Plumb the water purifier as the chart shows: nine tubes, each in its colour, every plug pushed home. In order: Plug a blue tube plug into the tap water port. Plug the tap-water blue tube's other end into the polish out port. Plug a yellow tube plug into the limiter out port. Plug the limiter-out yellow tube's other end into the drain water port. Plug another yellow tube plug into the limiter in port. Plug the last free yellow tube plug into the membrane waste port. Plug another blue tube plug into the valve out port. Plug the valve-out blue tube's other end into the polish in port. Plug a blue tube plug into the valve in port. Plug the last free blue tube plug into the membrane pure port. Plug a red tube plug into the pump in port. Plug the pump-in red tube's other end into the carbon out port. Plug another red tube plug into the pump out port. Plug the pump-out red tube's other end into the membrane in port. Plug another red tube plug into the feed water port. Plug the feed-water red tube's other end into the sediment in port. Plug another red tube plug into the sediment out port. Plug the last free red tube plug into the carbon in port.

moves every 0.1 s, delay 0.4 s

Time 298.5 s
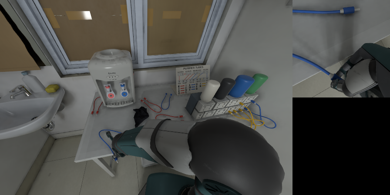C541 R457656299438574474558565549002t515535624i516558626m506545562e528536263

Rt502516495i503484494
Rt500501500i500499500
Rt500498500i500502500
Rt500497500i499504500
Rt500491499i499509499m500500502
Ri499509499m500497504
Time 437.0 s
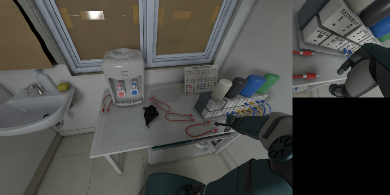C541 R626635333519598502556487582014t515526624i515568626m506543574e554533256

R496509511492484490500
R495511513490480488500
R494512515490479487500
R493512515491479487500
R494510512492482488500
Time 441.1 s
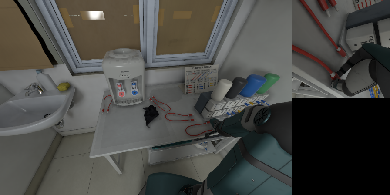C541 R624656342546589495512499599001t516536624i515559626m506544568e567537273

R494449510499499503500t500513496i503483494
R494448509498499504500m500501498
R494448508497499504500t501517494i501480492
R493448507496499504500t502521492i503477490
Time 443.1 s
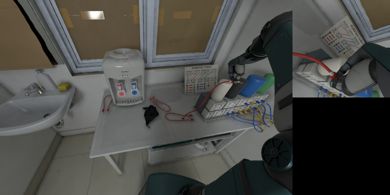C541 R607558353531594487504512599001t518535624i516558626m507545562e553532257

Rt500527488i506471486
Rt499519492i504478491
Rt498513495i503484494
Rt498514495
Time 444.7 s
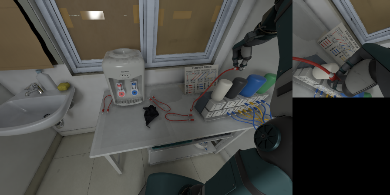C541 R604544354529595487504512599003t516534624i516558626m507545562e556533263

hold
hold
hold
hold
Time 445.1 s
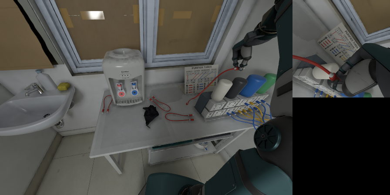C541 R604544354529595487504512599003t516534624i516558626m507545562e556533263

hold
hold
hold
hold
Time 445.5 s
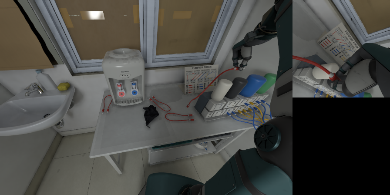C541 R604544354529595487504512599003t516534624i516558626m507545562e556533263

hold
hold
R487498503501498500500
R472497506502495501500
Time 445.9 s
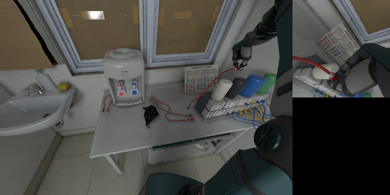C541 R604544354529595487504512599003t516534624i516558626m507545562e556533263

R456495510502492501500
R446495513503490502500t501517494i502483494
R441494514503489502500t502520493i503480492
R439494514503489503500t502523491i504477490
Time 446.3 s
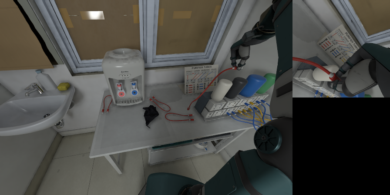C541 R600544355529595489501511599003t515534624i516558626m507545562e555533262

R438494515503489503500t502526490i505474489
R437494515503489503500t502528488i505472486
R437494514503489503500t503530486i505469484
R437495514502490504500
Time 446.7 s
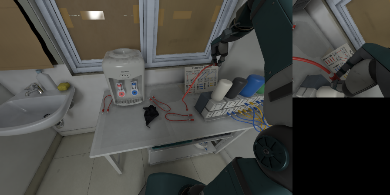C541 R579542360529596497487507599002t516534624i516558626m507545562e552533259

R437496513502490504500
R437497512502491505500
R436499508502492506500
R436502506501493506500
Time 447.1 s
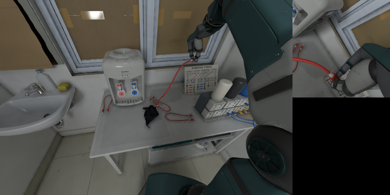C541 R554539367525597505471503596001t515535624i516558626m507545562e550533261

R437505502500495507500
R437508500500496508500
R437509497499497509500
R437511496498498509500
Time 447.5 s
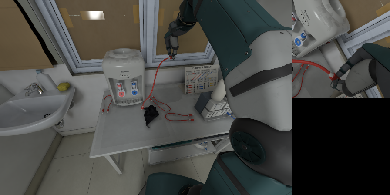C541 R532538371519598510460499592001t516535624i516558626m507545562e547534266

R438512495498498509500
R438512495497499509500
R439514495496500509500
R441520495494502509500
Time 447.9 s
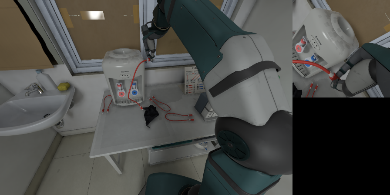C541 R503542372507599510454495589001t516535624i516558626m507545562e543535269

R448530495490505508500
R456539495486509507500
R468549495483514505500
R480555494481517503500
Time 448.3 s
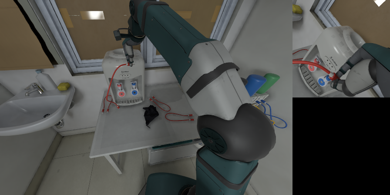C541 R478548370495600505454494589001t516535624i516558626m507545562e537536273

R489557493480519501500
R494557491481520499500t503527488i506472487
R496556488481520498500t502520492i504479491
R498555484483521498500t501516495i503483494
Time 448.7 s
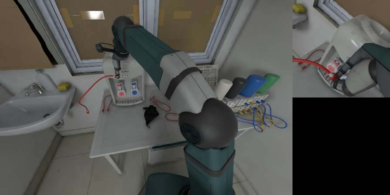C541 R462566368485598485469510595001t516535624i516558626m507545562e530539279

R500554480484522497500t501519493i503480492
R503552476485522496500t501516495i503483494
R503551472487521496500t502519493i504480492
R504550469489520495500t502522491i505477490
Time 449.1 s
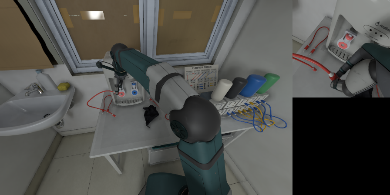C541 R459590362478590463498538593002t516535624i516558626m507545562e526542283

R505547465491519495500t502525489i504474488
R505545462492517496500t502528488i505472487
R506543460494515496500t502530486i506469484
R508541458496513496500
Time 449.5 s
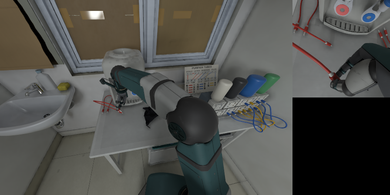C541 R459613351469583453529555578002t516535624i517558626m507545562e525542282

R510538456497511497500
R511535454498508498500t503530486
R512531455499505499500
R514528458500503499500
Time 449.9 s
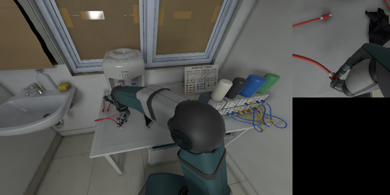C541 R461630336463580453548560564001t516535624i516558626m507545562e525541278

R515524465
R514520472
R512515481
R509510489t502524490i504475489
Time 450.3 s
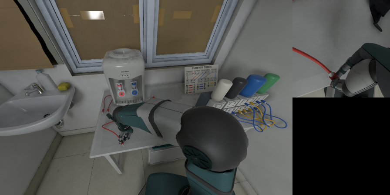C541 R466647315459580456558560555001t516536624i516558626m507545562e527538271

R505505495t501516494i503482493
Rt500514495i502485494
hold
hold
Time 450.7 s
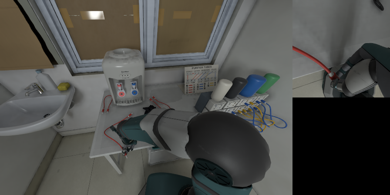C541 R471655304459580456559560555001t516535624i516558626m507545562e529536267

hold
hold
hold
hold
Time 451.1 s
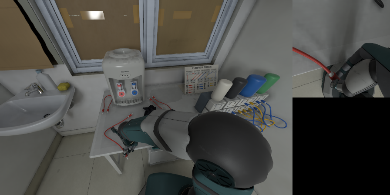C541 R472656303459580456558560555002t516535624i516559626m507545562e529536267

hold
hold
hold
hold
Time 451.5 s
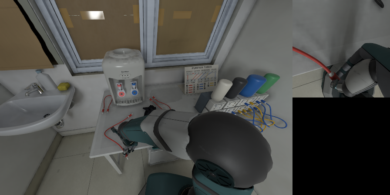C541 R472656303459580456559560555002t516535624i516559626m507545562e529536267

hold
hold
hold
hold
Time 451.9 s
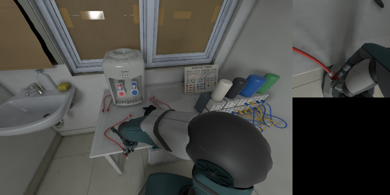C541 R472656303459580456559560555002t516535624i516559626m507545562e529536267

hold
hold
hold
Rt500514495i502485495
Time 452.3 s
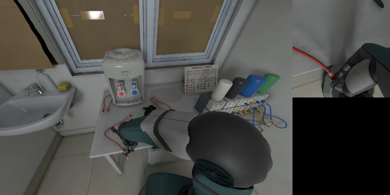C541 R472656303459580456559560555002t516535624i516559626m507545562e529536267

Rt500507498i501493498
Rt500499500i500501500
Rt500497500i500502500
Rt500496500i500504500
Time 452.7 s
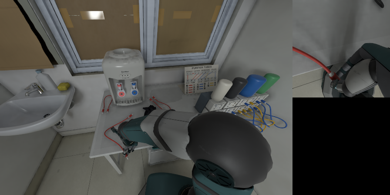C541 R472656303459580456559560555002t516535624i516559626m507545562e529536267

Rt500491500i499510499m500499503
Rt500493500i500508499m500499504
Rm500499508
Ri500501500
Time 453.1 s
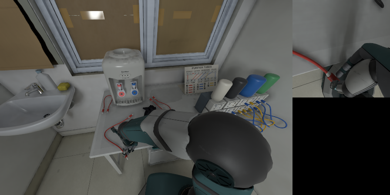C541 R472656303459580456559560555005t516533624i516560626m507545562e529536267

R503495502500501500500m500500506
R506485506500502500500m500499503
R507476510500497500500m500500502
R507471513499488500500m500500502
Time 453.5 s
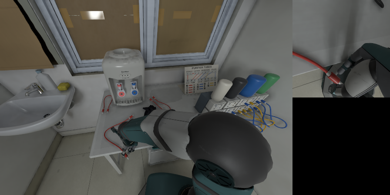C541 R472656303459580456559560555016t516526624i516569625m507543568e529536267

R503475512498478500500
R498485509498469500500
R494493506497464500500
R494495505497463500500
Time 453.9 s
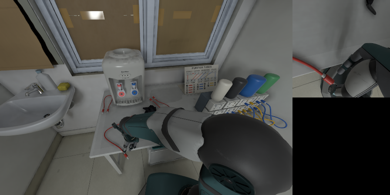C541 R474650306460580456558560555016t516525624i515569625m507543572e533535265

R494494504497463501500
R494494504497463501500
R494495504497463501500
R494496503497463501500
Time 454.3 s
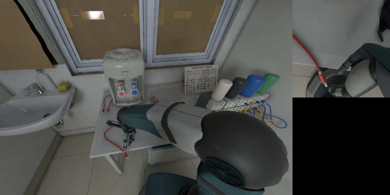C541 R474642309486578439526562574016t516525624i515569625m507543574e532535266

R494498502497463501500
R495500502496463501500
R495502502496463501500
R495504501496463501500
